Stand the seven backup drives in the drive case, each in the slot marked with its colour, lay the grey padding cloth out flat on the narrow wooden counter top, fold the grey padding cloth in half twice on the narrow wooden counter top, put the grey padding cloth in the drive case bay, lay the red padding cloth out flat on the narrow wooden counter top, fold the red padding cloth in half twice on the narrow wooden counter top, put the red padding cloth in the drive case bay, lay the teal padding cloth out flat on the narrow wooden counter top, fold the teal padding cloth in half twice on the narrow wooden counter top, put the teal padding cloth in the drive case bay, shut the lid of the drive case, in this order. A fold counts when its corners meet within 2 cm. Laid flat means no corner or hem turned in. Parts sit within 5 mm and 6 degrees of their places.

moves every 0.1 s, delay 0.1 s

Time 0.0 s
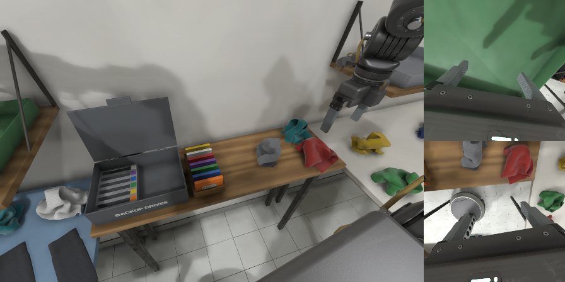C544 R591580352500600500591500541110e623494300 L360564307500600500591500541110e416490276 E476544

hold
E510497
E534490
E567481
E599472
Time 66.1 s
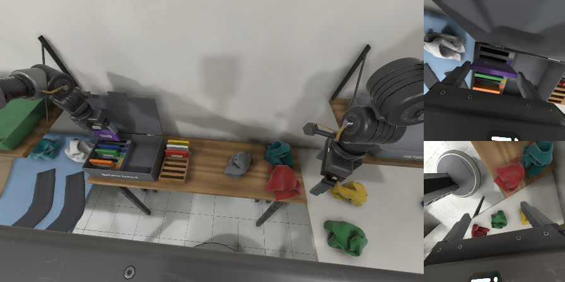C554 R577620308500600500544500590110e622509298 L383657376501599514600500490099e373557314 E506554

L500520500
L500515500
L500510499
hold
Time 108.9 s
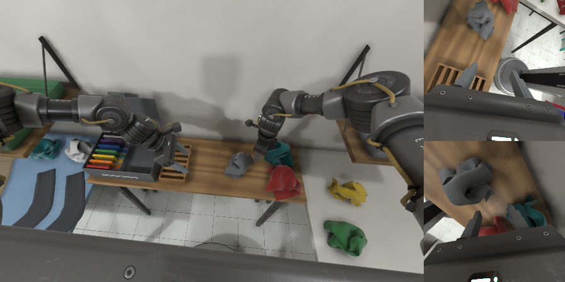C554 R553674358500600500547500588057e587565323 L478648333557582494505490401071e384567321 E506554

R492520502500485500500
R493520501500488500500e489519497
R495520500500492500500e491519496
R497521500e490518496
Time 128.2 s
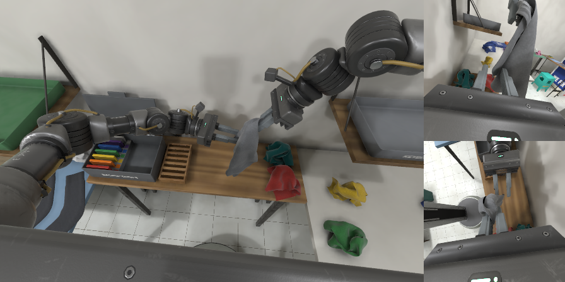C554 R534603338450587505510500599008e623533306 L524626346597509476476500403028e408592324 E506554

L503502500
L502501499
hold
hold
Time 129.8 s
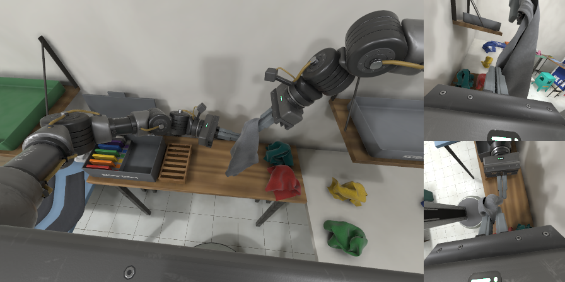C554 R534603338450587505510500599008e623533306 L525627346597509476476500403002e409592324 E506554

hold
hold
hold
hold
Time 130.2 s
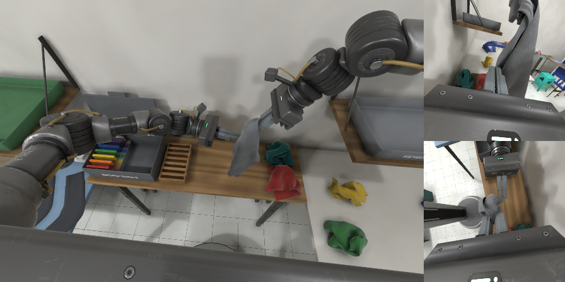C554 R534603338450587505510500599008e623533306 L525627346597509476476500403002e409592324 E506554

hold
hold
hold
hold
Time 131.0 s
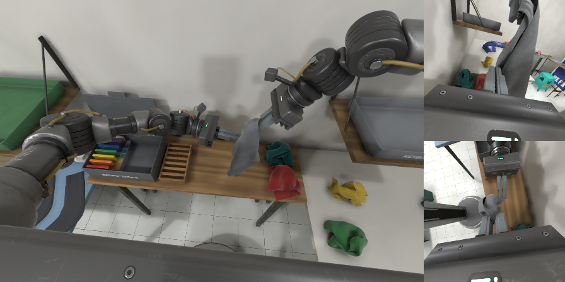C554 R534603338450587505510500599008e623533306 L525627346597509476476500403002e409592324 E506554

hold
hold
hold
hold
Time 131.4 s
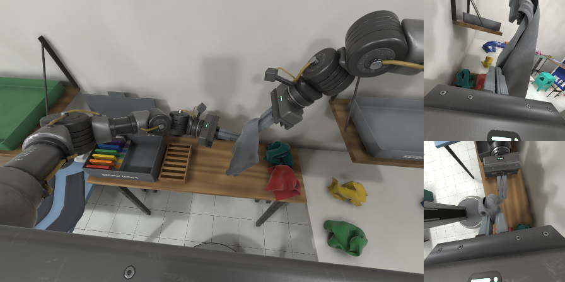C554 R534603338450587505510500599008e623533306 L525627346597509476476500403002e409592324 E506554

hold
R500501499 L498499499501499502500
R500503499 L495499498501498505500
R500506499500500499500 L490498498502497509500e485482504
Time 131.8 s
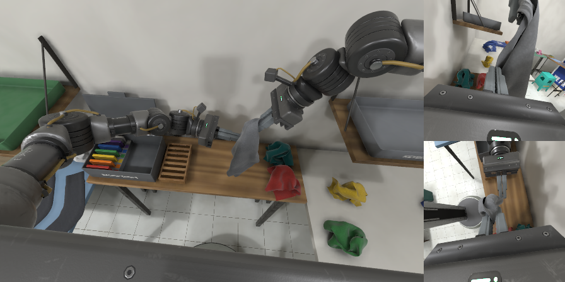C554 R534603338450587505510500599008e623534306 L525627346597511477477500403002e409592324 E506554

R499508499 L487497497502497512500
R499509498500500499500 L484497497502496514500
R500510498500500499500 L483497496502495516500
R500510498500500499500 L483496496503495516500
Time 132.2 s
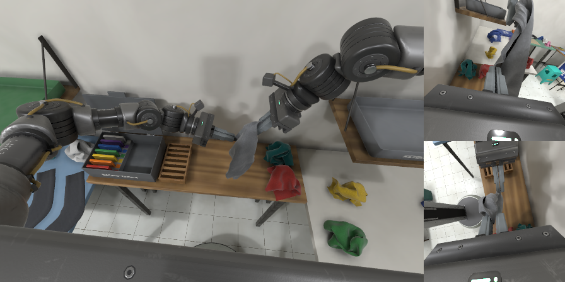C554 R534606337451587505510500599008e623535307 L519626345595527483482499402002e402584325 E506554

R500510498500500499500 L484496496503496516500
R500511498500500499500 L484497495503497516500
R500511498500500498500 L484497495502497517500
R499512497 L485497495502498517500
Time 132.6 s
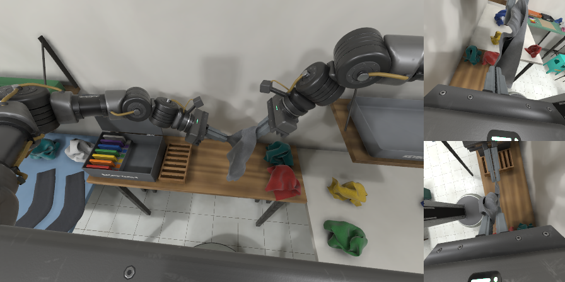C554 R534611337453588505510500599008e622537307 L512624343587549490488500401002e396573326 E506554

R498512496500500498500 L486497493502499517500e503470508
R498513495 L487497492502500517500e507469509
R499513496500500498500 L488497492502500517500e511468510
R499513496 L488497492502500517500
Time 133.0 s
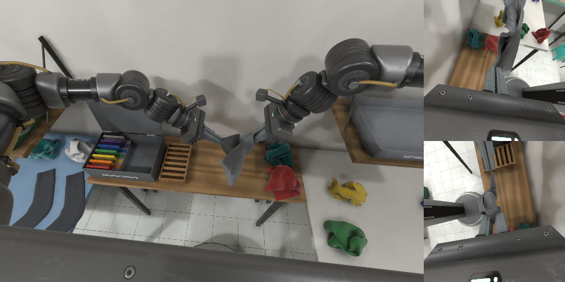C554 R533616335455589505510500600008e621540309 L507623340573568493490500401002e397562329 E506554

R498513496500500498500 L487497492502500517500
R498512496 L488497493501500516500
R498510496500500498500 L489497495501500514500
R499507497 L493498496501500510500
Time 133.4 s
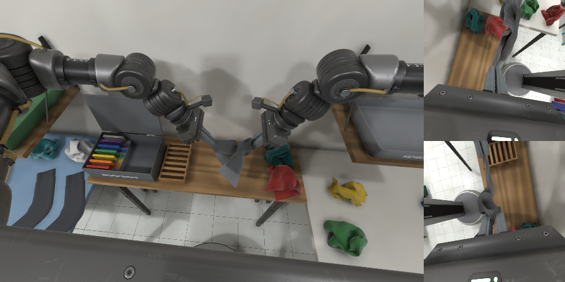C554 R533621334457590505510500600008e619543310 L502622337556583494490500401002e402550332 E506554

R499504498 L496499497
L498499498500500502500
R500500500
hold
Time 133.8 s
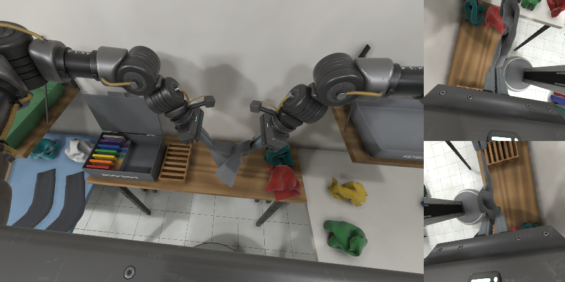C554 R532623333458591505510500600008e618544311 L500621336550586495490500401002e405546334 E506554

hold
hold
R500500500
hold
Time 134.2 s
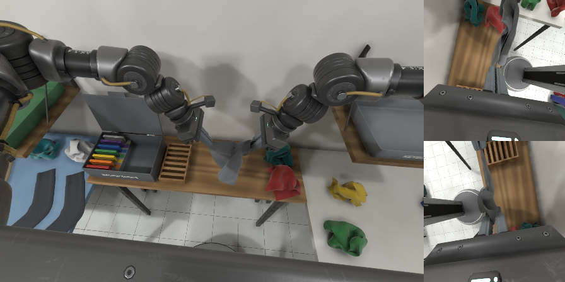C554 R532623333458591505510500600008e618544311 L500621336550586495490500401002e406546334 E506554

hold
hold
hold
L500500500
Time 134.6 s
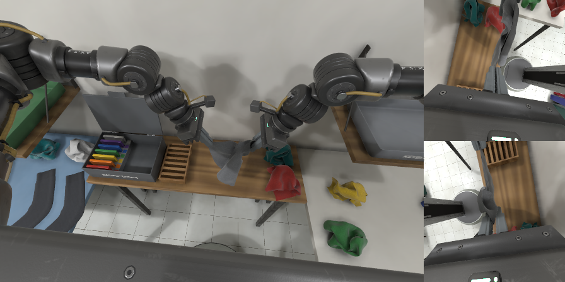C554 R532623333458591505510500600008e618544311 L500621336550586495490500401002e406546334 E506554

hold
hold
hold
R500500500500500500540
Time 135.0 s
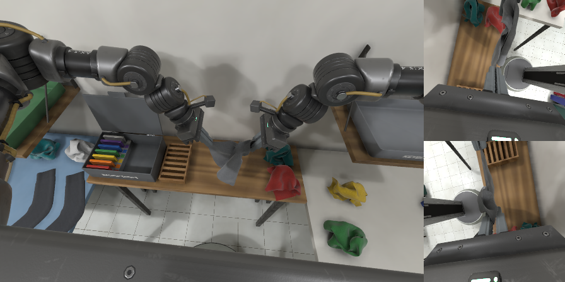C554 R532623333458591505510500600008e618544311 L500621336550586495490500401002e406546334 E506554

R500500500500500500540
R500500500500500500540
R500500500500500500538
hold
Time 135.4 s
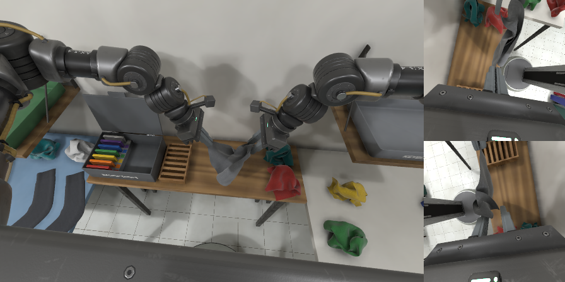C554 R532623333458591504510500600034e618544311 L500621336550586495490500401002e406546334 E506554

hold
hold
hold
hold
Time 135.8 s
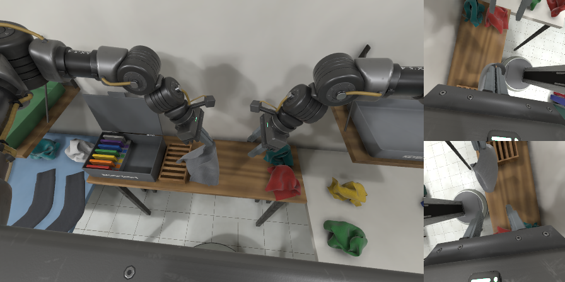C554 R532623333458591504510500600050e618544311 L500621336550586495490500401002e406546334 E506554

hold
hold
hold
hold
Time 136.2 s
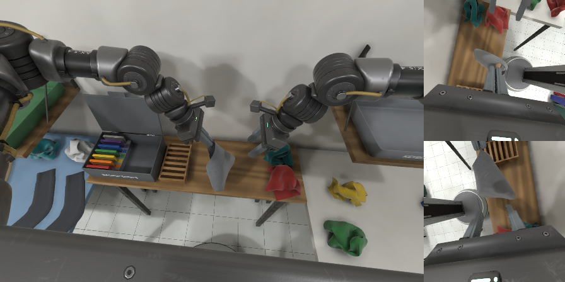C554 R532623333458591504510500600050e618544311 L500621336550586495490500401002e406546334 E506554

hold
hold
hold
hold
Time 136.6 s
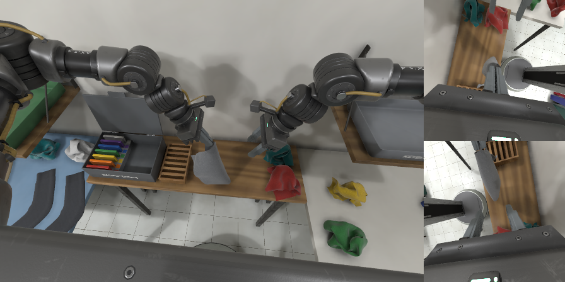C554 R532623333458591504510500600050e618544311 L500621336550586495490500401002e406546334 E506554

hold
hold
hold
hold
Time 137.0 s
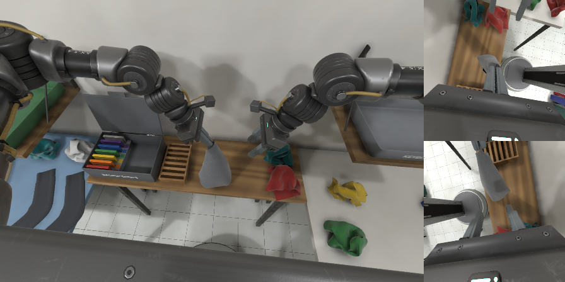C554 R532623333458591504510500600050e618544311 L500621336550586495490500401002e406546334 E506554

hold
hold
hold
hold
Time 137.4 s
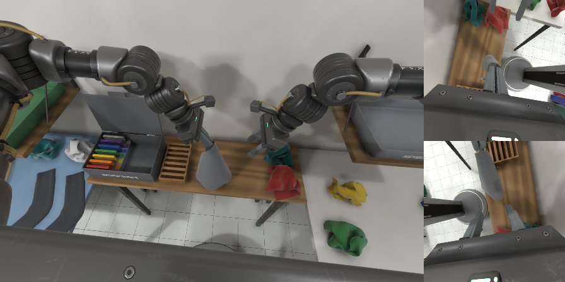C554 R532623333458591504510500600050e618544311 L500621336550586495490500401002e406546334 E506554

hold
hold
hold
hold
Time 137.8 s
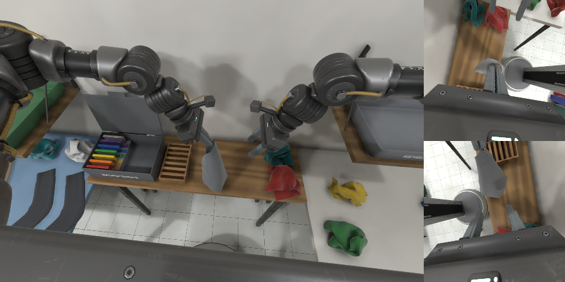C554 R532623333458591504510500600050e618544311 L500621336550586495490500401002e406546334 E506554

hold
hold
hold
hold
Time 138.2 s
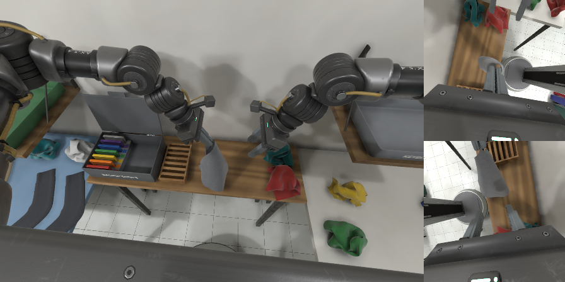C554 R532623333458591504510500600050e618544311 L500621336550586495490500401002e406546334 E506554

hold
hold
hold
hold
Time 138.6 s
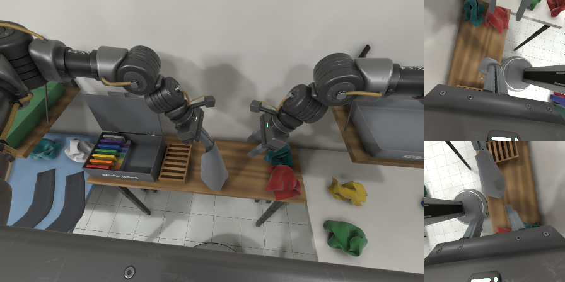C554 R532623333458591504510500600050e618544311 L500621336550586495490500401002e406546334 E506554

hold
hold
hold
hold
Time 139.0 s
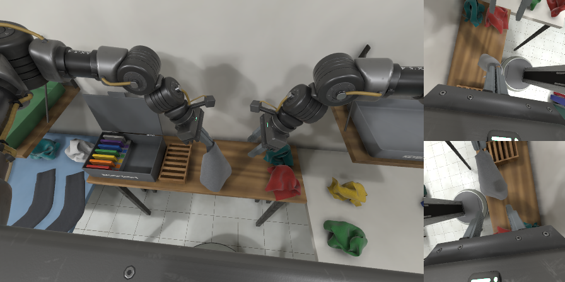C554 R532623333458591504510500600050e618544311 L500621336550586495490500401002e406546334 E506554

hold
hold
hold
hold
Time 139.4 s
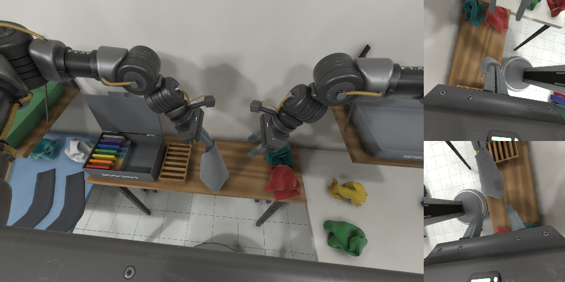C554 R532623333458591504510500600050e618544311 L500621336550586495490500401002e406546334 E506554

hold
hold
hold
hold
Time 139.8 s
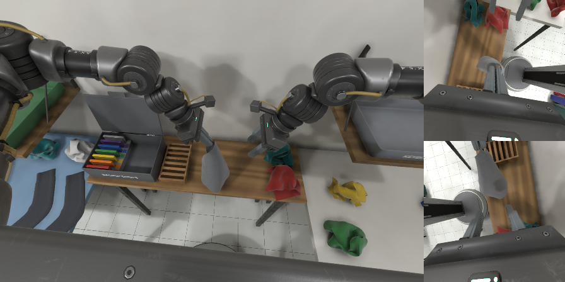C554 R532623333458591504510500600050e618544311 L500621336550586495490500401002e406546334 E506554

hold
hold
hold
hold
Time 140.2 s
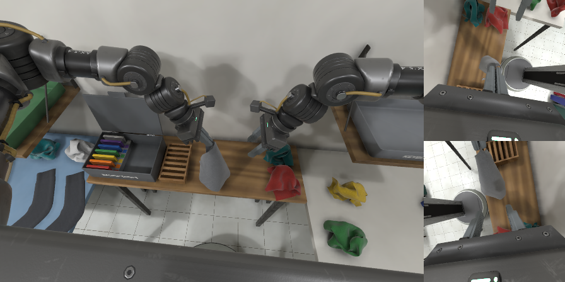C554 R532623333458591504510500600050e618544311 L500621336550586495490500401002e406546334 E506554

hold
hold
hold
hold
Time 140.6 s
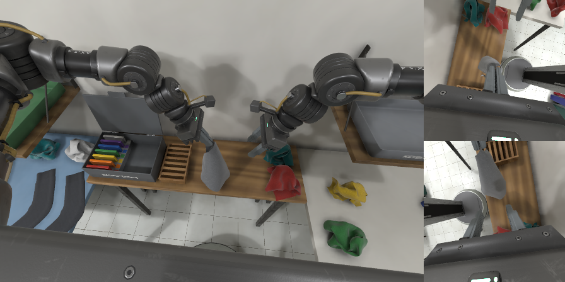C554 R532623333458591504510500600050e618544311 L500621336550586495490500401002e406546334 E506554

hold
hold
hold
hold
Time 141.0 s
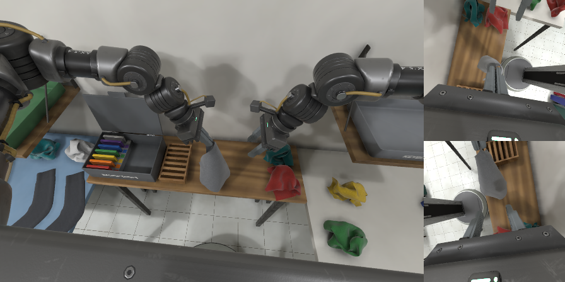C554 R532623333458591504510500600050e618544311 L500621336550586495490500401002e406546334 E506554

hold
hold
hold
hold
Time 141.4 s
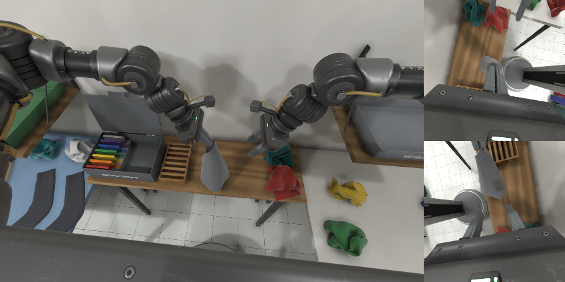C554 R532623333458591504510500600050e618544311 L500621336550586495490500401002e406546334 E506554

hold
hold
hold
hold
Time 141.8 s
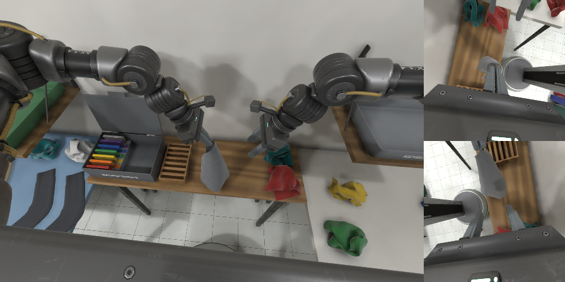C554 R532623333458591504510500600050e618544311 L500621336550586495490500401002e406546334 E506554

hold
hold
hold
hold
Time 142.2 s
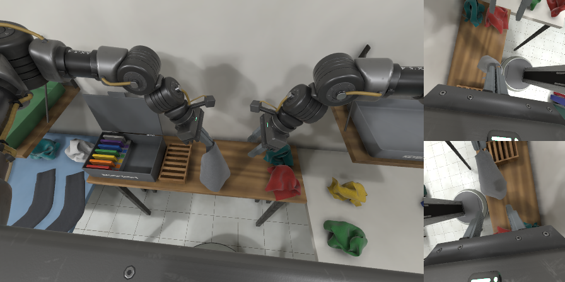C554 R532623333458591504510500600050e618544311 L500621336550586495490500401002e406546334 E506554

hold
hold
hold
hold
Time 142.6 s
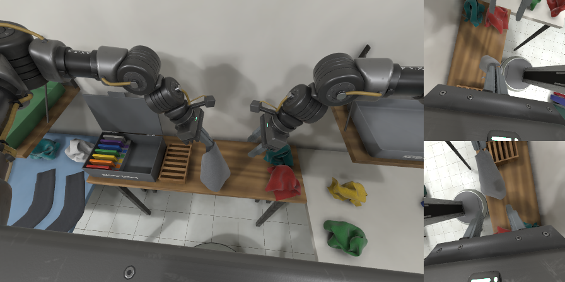C554 R532623333458591504510500600050e618544311 L500621336550586495490500401002e406546334 E506554

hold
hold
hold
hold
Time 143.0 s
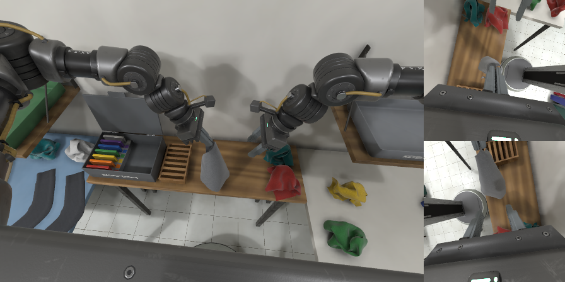C554 R532623333458591504510500600050e618544311 L500621336550586495490500401002e406546334 E506554

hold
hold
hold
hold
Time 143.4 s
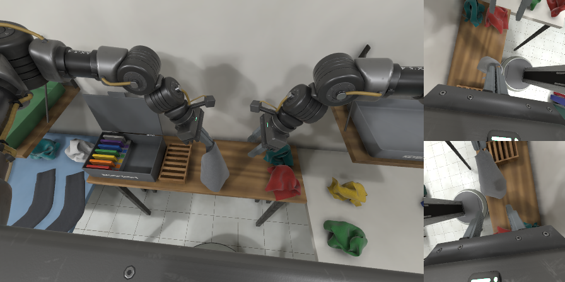C554 R532623333458591504510500600050e618544311 L500621336550586495490500401002e406546334 E506554

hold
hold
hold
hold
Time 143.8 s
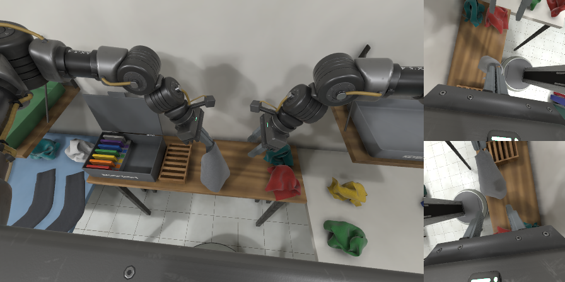C554 R532623333458591504510500600050e618544311 L500621336550586495490500401002e406546334 E506554

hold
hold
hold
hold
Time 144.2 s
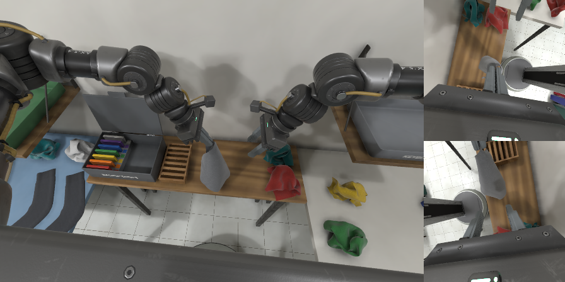C554 R532623333458591504510500600050e618544311 L500621336550586495490500401002e406546334 E506554

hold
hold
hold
L500497501502499502500
L499494503504498504500
